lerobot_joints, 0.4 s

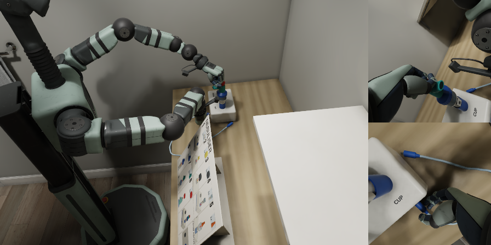R joints 77 14 89 64 58 4 71, 586 9 835, 38 78 -49, -19 -46 -87, 20, tips 12 23 104, 20 55 105, 5 56 105, -8 34 55. L joints 115 -4 10 62 -30 -9 -30, 664 -20 999, 19 -23 -95, -58 76 -30, 0, tips 29 -55 86, 17 -35 53, 4 -33 54, -8 -32 50. Torso joints 747. Base. Camera 220 -884 1755, 20 68 -70, 91 -39 -12
{"right_j1.pos": 76.8, "right_j2.pos": 14.3, "right_j3.pos": 89.2, "right_j4.pos": 64.1, "right_j5.pos": 57.8, "right_j6.pos": 4.1, "right_j7.pos": 71.3, "right_grip.pos": 25, "right_thumb_x.pos": 12.2, "right_thumb_y.pos": 23.0, "right_thumb_z.pos": 104.1, "right_index_x.pos": 20.0, "right_index_y.pos": 55.3, "right_index_z.pos": 104.9, "right_middle_x.pos": 5.5, "right_middle_y.pos": 55.9, "right_middle_z.pos": 105.1, "right_ring_x.pos": -8.3, "right_ring_y.pos": 33.8, "right_ring_z.pos": 55.0, "left_j1.pos": 115.3, "left_j2.pos": -4.1, "left_j3.pos": 9.5, "left_j4.pos": 62.2, "left_j5.pos": -29.8, "left_j6.pos": -9.5, "left_j7.pos": -30.2, "left_grip.pos": 0, "left_thumb_x.pos": 29.3, "left_thumb_y.pos": -54.8, "left_thumb_z.pos": 85.8, "left_index_x.pos": 17.1, "left_index_y.pos": -35.0, "left_index_z.pos": 53.4, "left_middle_x.pos": 4.3, "left_middle_y.pos": -33.5, "left_middle_z.pos": 53.6, "left_ring_x.pos": -8.0, "left_ring_y.pos": -31.7, "left_ring_z.pos": 49.7, "t1.pos": 747.0, "forward.pos": 0.0, "left.pos": 0.0, "turn_left.pos": 0.0}

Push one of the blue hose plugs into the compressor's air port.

{"right_j1.pos": 76.9, "right_j2.pos": 14.1, "right_j3.pos": 89.1, "right_j4.pos": 63.2, "right_j5.pos": 57.8, "right_j6.pos": 3.6, "right_j7.pos": 70.9, "right_grip.pos": 18, "right_thumb_x.pos": 12.2, "right_thumb_y.pos": 26.4, "right_thumb_z.pos": 104.1, "right_index_x.pos": 20.0, "right_index_y.pos": 52.9, "right_index_z.pos": 104.9, "right_middle_x.pos": 5.5, "right_middle_y.pos": 51.4, "right_middle_z.pos": 105.1, "right_ring_x.pos": -8.3, "right_ring_y.pos": 33.6, "right_ring_z.pos": 54.6, "left_j1.pos": 113.2, "left_j2.pos": -4.2, "left_j3.pos": 9.5, "left_j4.pos": 60.8, "left_j5.pos": -29.4, "left_j6.pos": -10.7, "left_j7.pos": -30.0, "left_grip.pos": 0, "left_thumb_x.pos": 29.2, "left_thumb_y.pos": -55.3, "left_thumb_z.pos": 86.1, "left_index_x.pos": 16.8, "left_index_y.pos": -34.8, "left_index_z.pos": 53.3, "left_middle_x.pos": 4.0, "left_middle_y.pos": -32.7, "left_middle_z.pos": 54.5, "left_ring_x.pos": -8.0, "left_ring_y.pos": -31.7, "left_ring_z.pos": 49.6, "t1.pos": 746.1, "forward.pos": 0.0, "left.pos": 0.0, "turn_left.pos": 0.0}
